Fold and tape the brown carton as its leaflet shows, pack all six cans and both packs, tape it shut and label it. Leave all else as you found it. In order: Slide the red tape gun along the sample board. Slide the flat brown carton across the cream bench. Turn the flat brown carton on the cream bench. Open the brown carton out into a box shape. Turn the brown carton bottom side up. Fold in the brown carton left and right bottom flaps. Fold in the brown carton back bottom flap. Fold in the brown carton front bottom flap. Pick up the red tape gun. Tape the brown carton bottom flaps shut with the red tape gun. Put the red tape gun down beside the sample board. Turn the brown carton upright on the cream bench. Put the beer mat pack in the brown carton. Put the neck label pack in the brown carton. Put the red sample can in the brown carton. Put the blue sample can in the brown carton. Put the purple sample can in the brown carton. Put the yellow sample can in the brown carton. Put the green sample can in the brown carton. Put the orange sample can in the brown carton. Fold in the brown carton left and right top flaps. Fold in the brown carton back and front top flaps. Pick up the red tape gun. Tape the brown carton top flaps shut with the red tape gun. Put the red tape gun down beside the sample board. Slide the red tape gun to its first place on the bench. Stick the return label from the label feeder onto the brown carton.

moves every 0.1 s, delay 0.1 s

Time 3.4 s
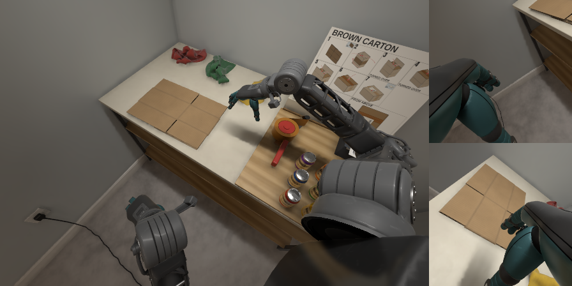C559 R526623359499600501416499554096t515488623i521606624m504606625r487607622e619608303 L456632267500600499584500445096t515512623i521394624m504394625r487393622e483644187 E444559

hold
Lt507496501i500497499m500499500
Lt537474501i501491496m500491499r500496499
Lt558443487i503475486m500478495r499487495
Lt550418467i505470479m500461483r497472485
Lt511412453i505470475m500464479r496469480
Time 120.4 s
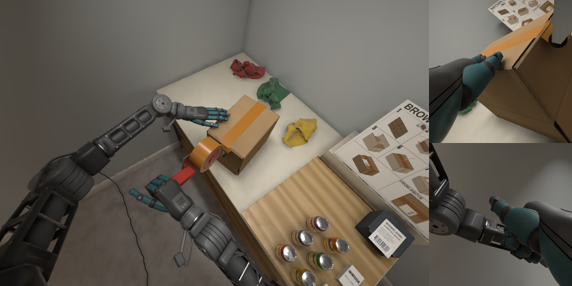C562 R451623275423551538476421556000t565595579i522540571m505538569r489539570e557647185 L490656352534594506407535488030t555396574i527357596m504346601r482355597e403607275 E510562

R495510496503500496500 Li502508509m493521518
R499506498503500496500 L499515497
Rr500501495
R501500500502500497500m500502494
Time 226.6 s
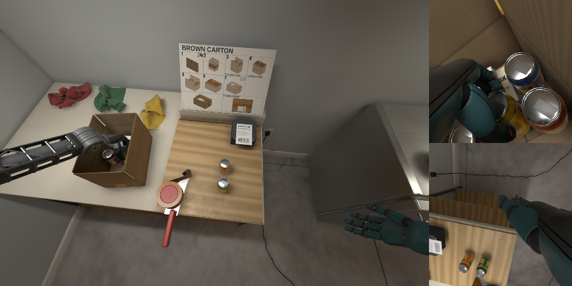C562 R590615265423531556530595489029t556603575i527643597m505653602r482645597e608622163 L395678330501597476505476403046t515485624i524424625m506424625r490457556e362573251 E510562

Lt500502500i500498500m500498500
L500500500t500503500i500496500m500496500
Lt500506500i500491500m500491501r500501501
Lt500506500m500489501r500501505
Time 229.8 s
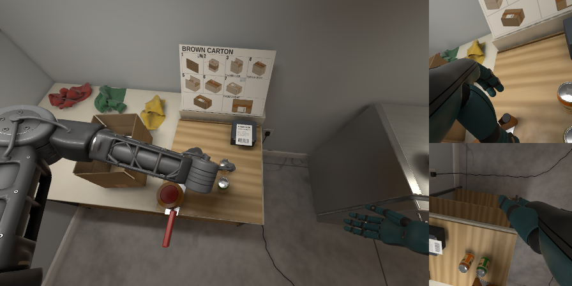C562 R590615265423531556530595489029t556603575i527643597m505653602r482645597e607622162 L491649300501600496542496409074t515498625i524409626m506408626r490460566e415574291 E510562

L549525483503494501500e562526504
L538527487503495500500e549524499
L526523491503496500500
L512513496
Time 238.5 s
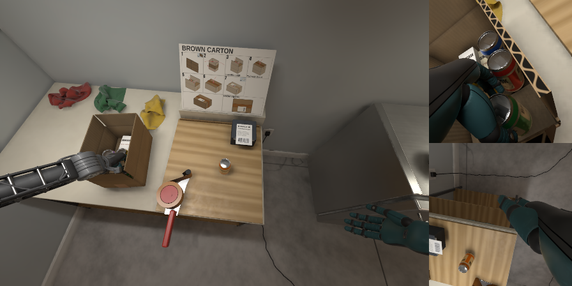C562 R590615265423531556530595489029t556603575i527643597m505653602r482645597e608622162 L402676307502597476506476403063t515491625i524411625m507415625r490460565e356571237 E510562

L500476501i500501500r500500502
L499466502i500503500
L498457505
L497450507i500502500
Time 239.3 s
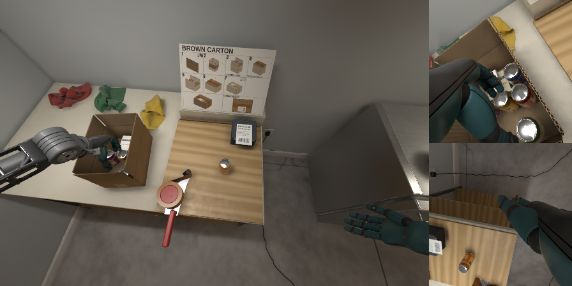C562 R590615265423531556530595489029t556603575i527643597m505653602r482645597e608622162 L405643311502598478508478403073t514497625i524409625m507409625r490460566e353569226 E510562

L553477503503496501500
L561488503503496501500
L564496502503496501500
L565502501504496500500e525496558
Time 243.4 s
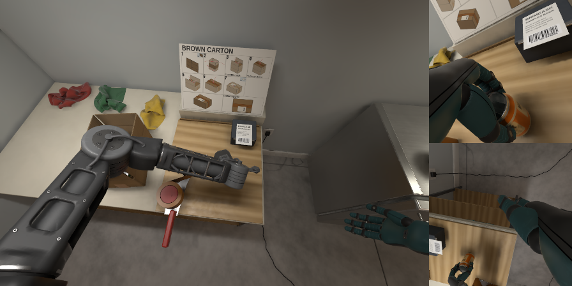C562 R590615265423531556530595489029t556603575i527643597m505653602r482645597e608622162 L510677315500600500533500406048t514485625i524422626m507421626r490460566e436590290 E510562

Lt502487498i499508499m500509498r500500497
Lt502481496i499512498m499513496
Lm499511497r500500497
Lt501478496i499513498m500513497r500500497
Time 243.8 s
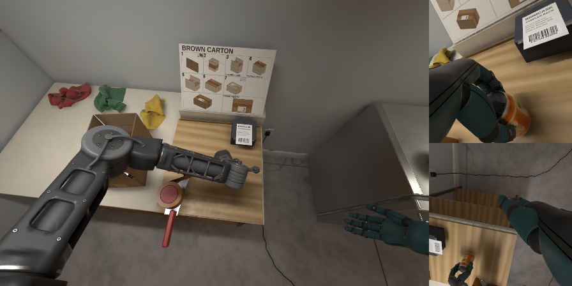C562 R590615265423531556530595489029t556603575i527643597m505653602r482645597e608622162 L510677315500600500533500406046t515484624i524424625m506423625r490460563e436590290 E510562

hold
Lr500500497
L499497500r500499497
L494485500
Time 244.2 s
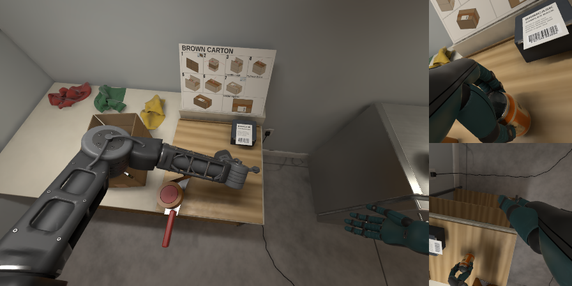C562 R590615265423531556530595489029t556603575i527643597m505653602r482645597e608622163 L510677315500600500533500406045t515485624i524424625m507424625r490460559e436590290 E510562

L487470501
L475458502500501500500i498511498m499511497r500499498
L465453501499501500500e457471503
L455454501498502500500e448467499
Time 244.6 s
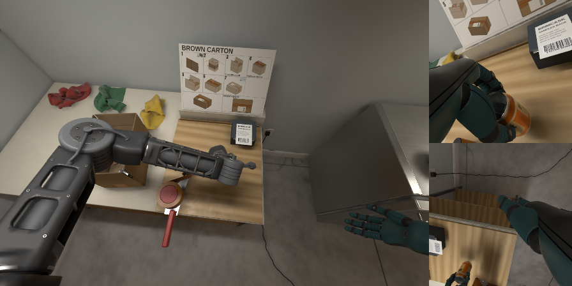C562 R590615265423531556530595489029t556603575i527643597m505653602r482645597e608622162 L499659315500600500532500405045t515485624i523424625m506424625r490458557e424582291 E510562

L450458501497504500500r500499499e443467493
L445463501497505501500
L443465500497505501500
L442468500497504500500
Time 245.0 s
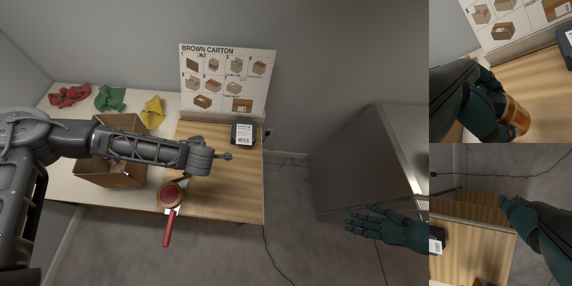C562 R590615265423531556530595489029t556603575i527643597m505653602r482645597e608622162 L477644315500600496525496403045t515485624i523424625m506424625r490457556e399570286 E510562

Re500501500 L442469500497505500500e438480464
L440471500497505501500e441481457
L439473500496505501500
L439475500496505500500
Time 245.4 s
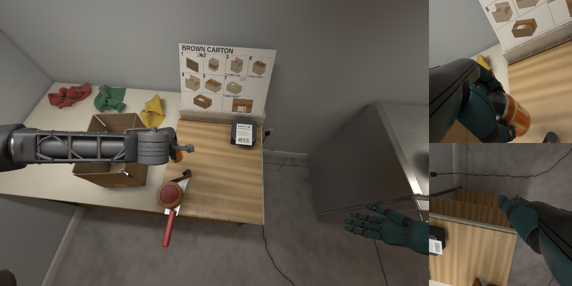C562 R590615265423531556530595489029t556603575i527643597m505653602r482645597e608622163 L452633314499600492518492402045t515485624i523424625m506424625r490457556e375563268 E510562

L439477500497505500500
L437479501498505500500
L436481501498504500500
L435485500497504501500
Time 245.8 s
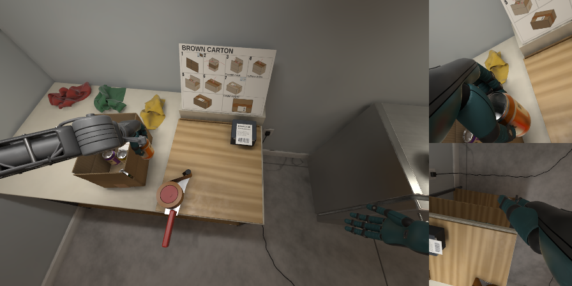C562 R590615265423531556530595489029t556603575i527643597m505653602r482645597e608622163 L430625314499599489512489401045t515485624i523424625m506424625r490457556e358565243 E510562

L435488500497504501500
L435491501498503500500t500478496
L436495500499503500500e493510455
L443504498498502501500e496511465
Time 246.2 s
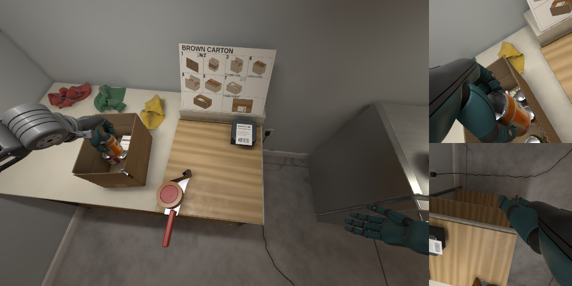C562 R590615265423531556530595489029t556603575i527643597m505653602r482645597e608622163 L404621313499599486508486401045t514485624i523424625m506424625r490457556e353569222 E510562

L453514496497501501500
L469528494496501501500
L482539492495501501500
L492546491495500501500
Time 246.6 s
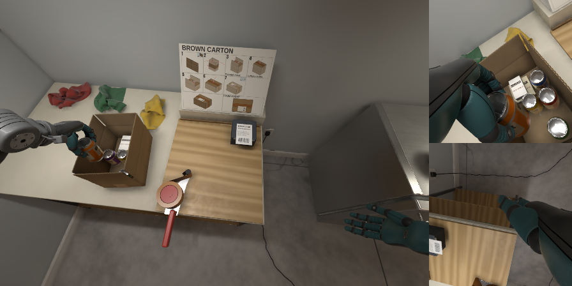C562 R590615265423531556530595489029t556603575i527643597m505653602r482645597e608622163 L389632311497598480506481402045t514485624i523424625m506424625r490457556e352571215 E510562

L495549491496500501500
L496549493497500501500
L497547496498500501500
L497545498
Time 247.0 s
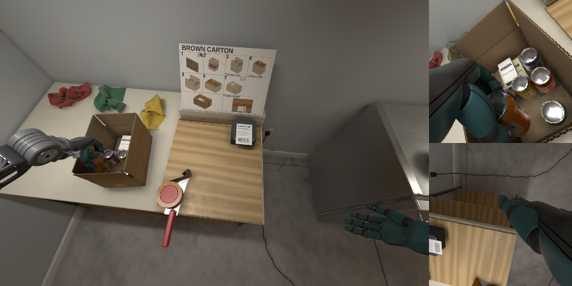C562 R590615265423531556530595489029t556603575i527643597m505653602r482645597e608622163 L388654308496597475507476403045t514485624i523424625m506424625r490457556e352570219 E510562

L498542498
L498536497
L499530496
L499524497
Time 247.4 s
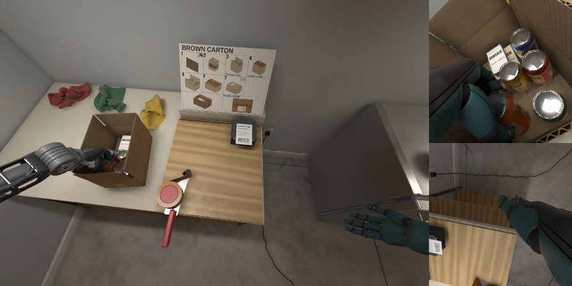C562 R590615265423531556530595489029t556603575i527643597m505653602r482645597e608622163 L387668306496597475507476403045t514485624i523424625m506424625r490457556e353570224 E510562

L500520497
L500516499
L500514500
L500511500
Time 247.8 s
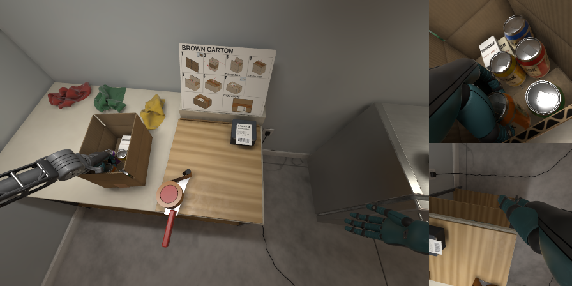C562 R590615265423531556530595489029t556603575i527643597m505653602r482645597e608622163 L387674306496597476507476403045t514485624i523424625m506424625r490457556e354570228 E510562

L500509500
hold
hold
hold
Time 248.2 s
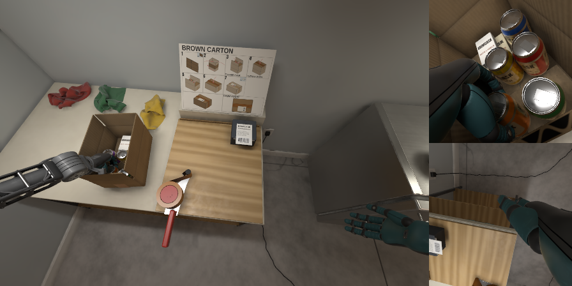C562 R590615265423531556530595489029t556603575i527643597m505653602r482645597e608622163 L387677306496597475507476403046t514485624i523424625m506424625r490457556e354571230 E510562

L500500500t502483497i499509499m501509498
Lt500494500i500503500m500503500
Lt500501500i500499500m500499500
Lt500503500i500497500m499497500
Lt500504500i500495500m500495500
Lt501507500i500491500m500491500r500502504
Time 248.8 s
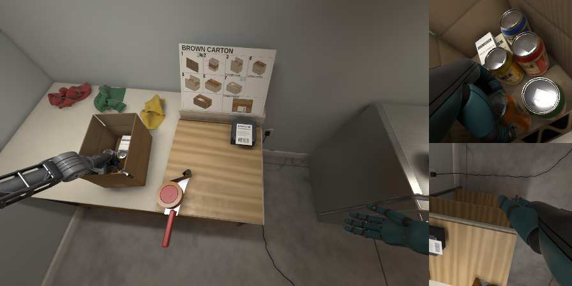C562 R590615265423531556530595489029t556603575i527643597m505653602r482645597e608622163 L387677306496597475507476403052t514488624i524421625m506421626r490457556e354571230 E510562

Lt501505500i500493500m501494500r500503506
Li500496500r500502508
L500499499
L500491499r500500504
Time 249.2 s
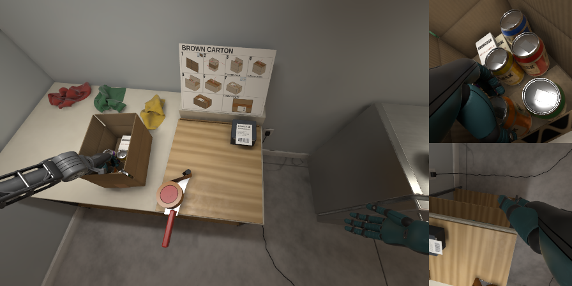C562 R590615265423531556530595489029t556603575i527643597m505653602r482645597e608622163 L387677306496597476507476403061t514491625i524414626m506415626r490460563e354571230 E510562

L500481500
L501468501
L502459503t501503500
L504450506
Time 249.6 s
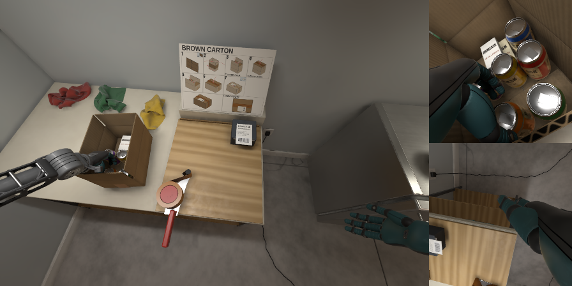C562 R590615265423531556530595489029t556603575i527643597m505653602r482645597e608622163 L387665307496597476507476403063t515493625i524414626m507415626r490460566e353569224 E510562

L505444509t500499500
L506439509499501500500e499500488
L508438507499502500500e499502491
L515441502497506500500
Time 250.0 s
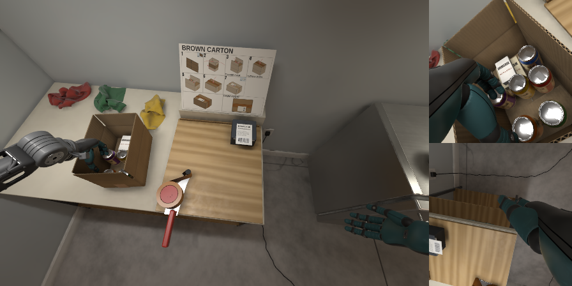C562 R590615265423531556530595489029t556603575i527643597m505653602r482645597e608622163 L389644310496597476506476403062t515492625i524414626m507415626r490460566e352569218 E510562

L525446496495509501500
L540456492493513501500
L552466489493516501500
L561475487492517501500
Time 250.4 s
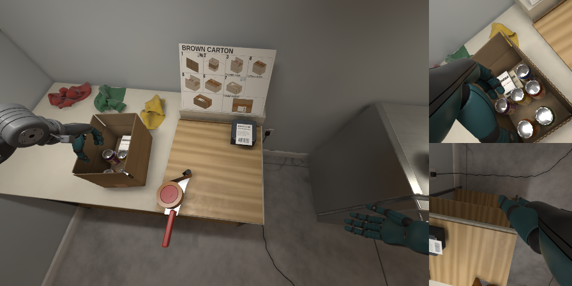C562 R590615265423531556530595489029t556603575i527643597m505653602r482645597e608622163 L404622307490595469489468406062t515492625i524414626m507415626r490460566e353568225 E510562

L564479485492516502500
L565482484492516502500
L565484484493515501500e520486550
L565485484493514501500e526482553
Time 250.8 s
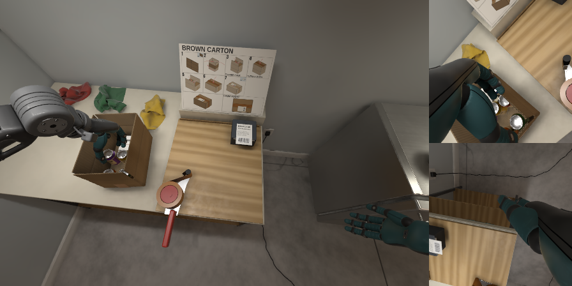C562 R590615265423531556530595489029t556603575i527643597m505653602r482645597e608622163 L426615301481591464472459413062t515492625i524414626m507415626r490460566e358563244 E510562

L565485484494514501500e531481553
L566486484494513501500e537481553
L566487484494512500500
L566487485494512500500
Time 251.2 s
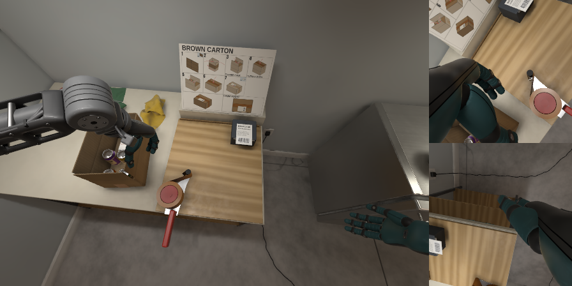C562 R590615265423531556530595489029t556603575i527643597m505653602r482645597e608622163 L456609294471587460456451425062t515492625i524414626m507415626r490460566e373555265 E510562

L565488484495511500500
L565488484496509501500e556484539
L563488484496508501500e558484533
L556489486497507500500e553488525
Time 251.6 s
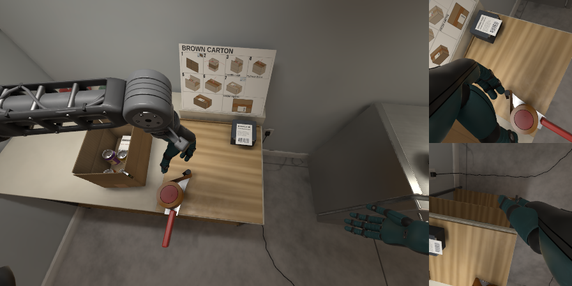C562 R590615265423531556530595489029t556603575i527643597m505653602r482645597e608622163 L482604288464584459447446435062t515492625i524414626m507415626r490460566e396549282 E510562

L544491489497505499500e542492516
L525495494e524496508
L509498498500501500500
hold
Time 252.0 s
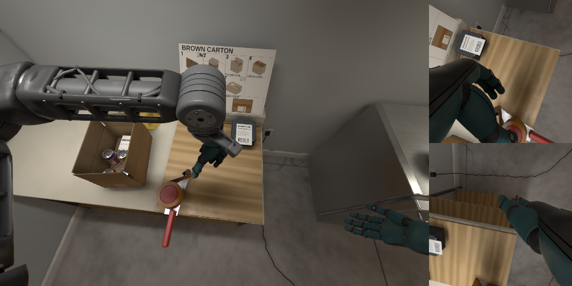C562 R590615265423531556530595489029t556603575i527643597m505653602r482645597e608622163 L494601285462583459443444439062t515492625i524414626m507415626r490460566e407547287 E510562

hold
hold
Lt516493501i501490499m500496500r500500502
Lt543469494i502472494m500484501r500501516
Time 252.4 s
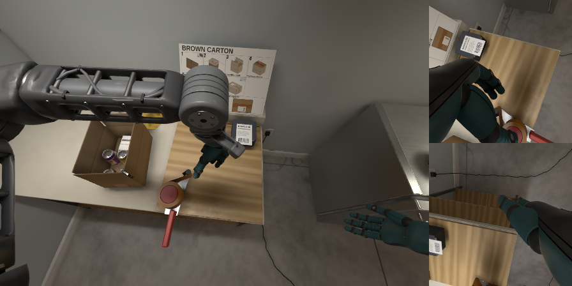C562 R590615265423531556530595489029t556603575i527643597m505653602r482645597e608622163 L494601285462583460443444439062t518491625i524412626m507414626r490460566e407547287 E510562

Lt554445477i502455482m499460496r497475547
Lt537429460i502457476m498443482r494424547
Lt501432455i501475483m498452476r493402518
Li500489491r495419484
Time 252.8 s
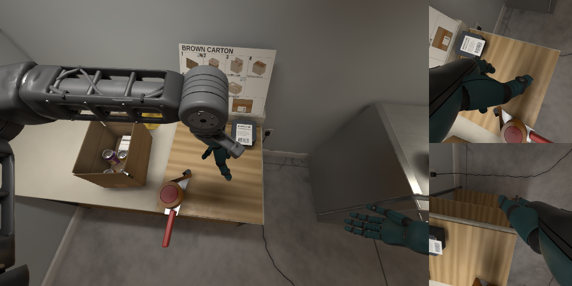C562 R590615265423531556530595489029t556603575i527643597m505653602r482645597e608622163 L494601285462583460443444439043t573419589i527363604m505357612r484393620e407547287 E510562

Lt485479485i500494493m499491491
Lt493492494m500496496
Lt496496498i500500499r500497497
Lt497498500i500501500 B500501506
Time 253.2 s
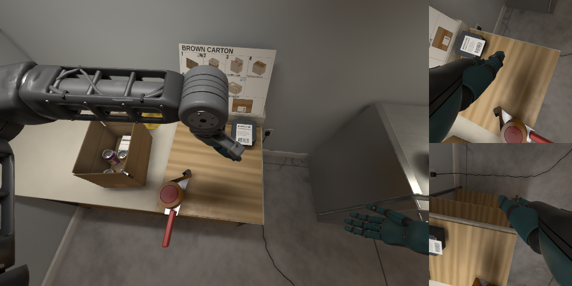C562 R590615265423531556530595489029t556603575i527643597m505653602r482645597e608622163 L494601285462583460443444439028t558396573i526360601m504347602r482355598e407547287 E510562

Li501497496 B500503516
Lt500501501r500499498 B500505528
Lt501501501 B500508539
Lt500500501i500496495 B500510550
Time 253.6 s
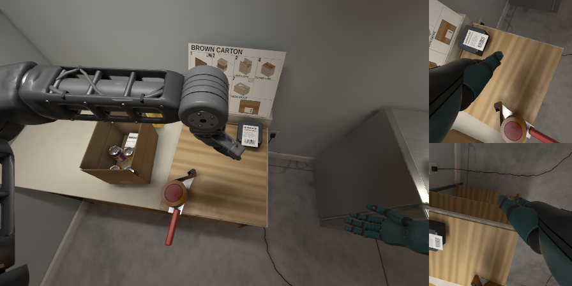C562 R590615265423531556530595489029t556603575i527643597m505653602r482645597e608622160 L494601285462583460443444439028t557397574i527360601m505346601r482356599e409547288 E510562

Lr500499498 B500512559
B500513568
Lt498499500i500501500 B501514574
Lt500500499i500497496 B502515579
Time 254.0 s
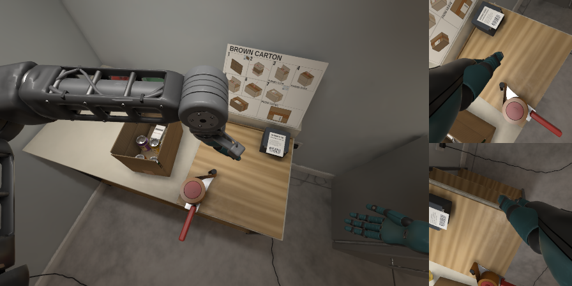C562 R590615265423531556530595489029t556603575i527643597m505653602r482645597e608622163 L494601285462583460443444439028t556396575i526360601m505346601r482357601e407547287 E510562

Lr500497497 B503516582
B504517584
Lr500497496 B505516584
Lr500498497 B506515582
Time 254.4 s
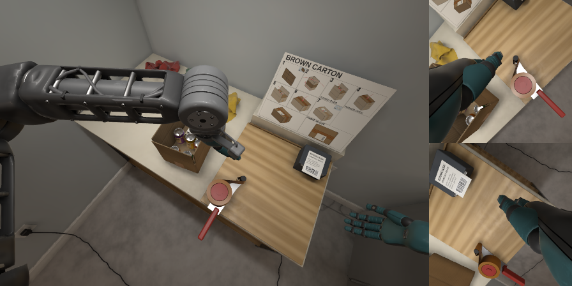C562 R590615265423531556530595489029t556603575i527643597m505653602r482645597e607622159 L494601285462583460443444439028t556396574i526359600m505346601r482355597e411547289 E510562

Lt500500501i500501500r500500499 B507514578
Li501497496r500501501 B507513572
Lr500501501 B506511565
B506509557
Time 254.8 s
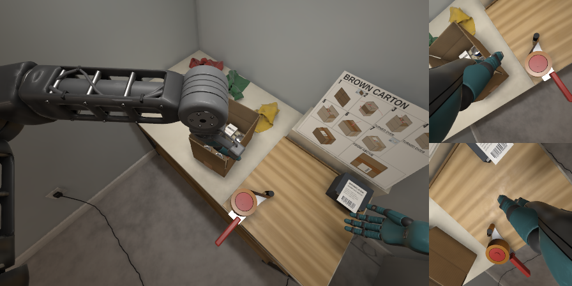C562 R590615265423531556530595489029t556603575i527643597m505653602r482645597e608622160 L494601285462583460443444439028t556396575i527359601m505346601r482355597e410547288 E510562

B505506548
B502503537
Li500501500 B500501525
Li500497496 B500500513
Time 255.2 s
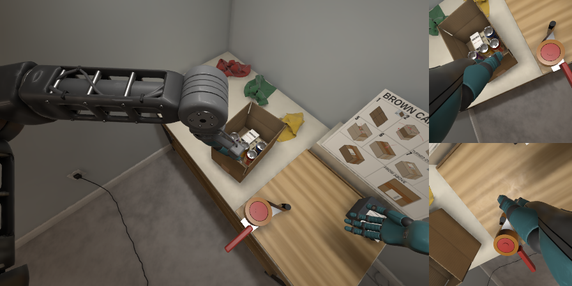C562 R590615265423531556530595489029t556603575i527643597m505653602r482645597e608622163 L494601285462583460443444439028t556396575i527360601m505346601r482355597e407547287 E510562

Li500497496
hold
hold
hold
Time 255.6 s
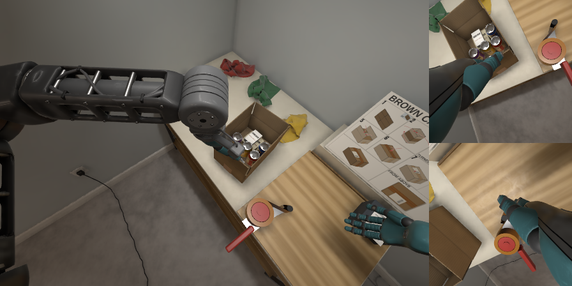C562 R590615265423531556530595489029t556603575i527643597m505653602r482645597e608622163 L494601285462583460443444439028t556396575i526360601m505346601r482355597e407547287 E510562

hold
R497500515501497499500 L500505500
R494501532502494497500 L499510500
R491501549504490496500 L499516502
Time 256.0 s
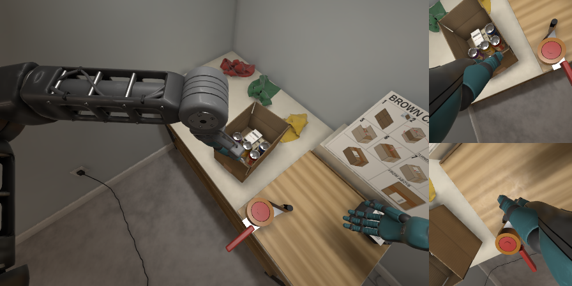C562 R588615271421531553532594492029t556603575i527643597m505653602r482645597e612620167 L494603285462583460443444439028t556396575i526360601m505346601r482355597e407548287 E510562

R489501557505488495500 L499518502
R489501559506486494500 L499519501
R490501558506485493500 L499518501
R489501556507484493500e509490559 L499519502500501500500
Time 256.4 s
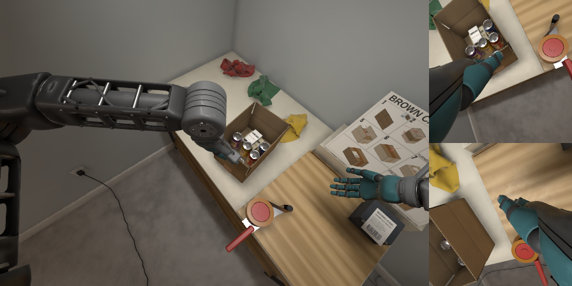C562 R583616293415534540540592506029t556603575i527643597m505653602r482645597e624611188 L494610285462583460443444439028t556396575i526360601m505346601r482355597e407552288 E510562

R488502556508483492500e494503564 L499519502
R485503558508481492500e484508567 L499519502
R484503561509478491500 L499520502
R482505563509477490500 L499521502
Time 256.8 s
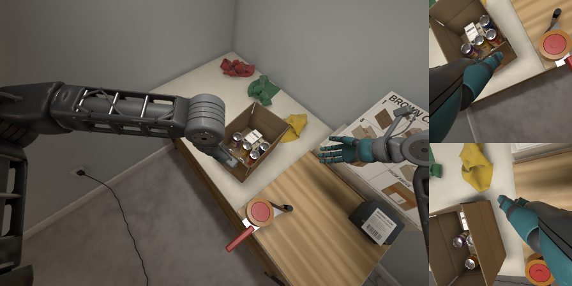C562 R578617315411541520545585527029t556603575i527643597m505653602r482645597e619612215 L493618286461583460443444440028t556396575i526360601m505346601r482355597e407555288 E510562

R480507563510476490500 L499522502
R475511561510475490500 L500524503500501499500e500507501
R471514557510475489500 L501525504e504509502
R467520550510476489500e461488550 L503525506e505511503
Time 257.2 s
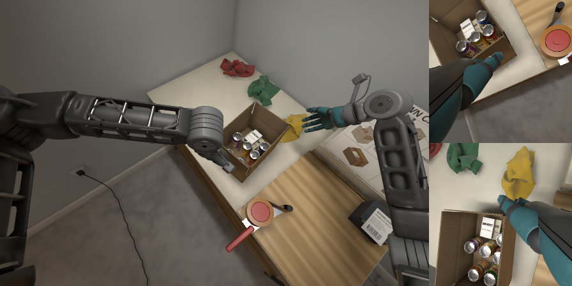C562 R569622339415552495542574553029t556603575i527643597m505653602r482645597e607607241 L493628287461583460442444441028t556396575i526360601m505346601r482355597e408559289 E510562

R463527540510477490500e461493540 L505526509e508513503
R463533528509479491500 L507527510
R468531518508483492500 L509523511
R478525510506488495500 L509518510
